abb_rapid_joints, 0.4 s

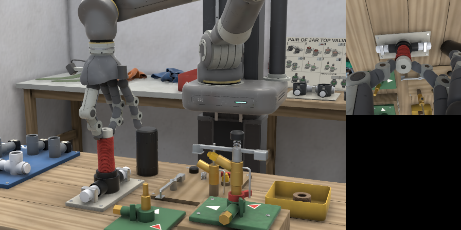R joints -37 57 -80 100 31 91 107, 591 -134 167, 0 0 -100, -99 17 0, 28, tips 0 -27 175, 30 101 174, 0 25 177, -30 94 176. Torso joints 776. Camera 1680 459 456, -91 -35 -21, -36 93 -1
MoveAbsJ [-37.1,57.0,-79.9,99.7,31.2,91.1,106.9], vmax, fine, tool0;
g_MoveTo 28.4;
Set_thumb [0.0,-26.9,175.2];
Set_index [30.3,100.6,174.3];
Set_middle [0.0,24.8,177.2];
Set_ring [-30.3,94.5,176.2];
Set_torso [776.3];

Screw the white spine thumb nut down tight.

MoveAbsJ [-38.2,66.6,-88.6,99.7,35.2,102.4,138.0], vmax, fine, tool0;
g_MoveTo 13.8;
Set_thumb [0.0,-3.3,165.8];
Set_index [30.3,100.9,174.2];
Set_middle [0.0,-10.4,160.7];
Set_ring [-30.3,94.4,176.3];
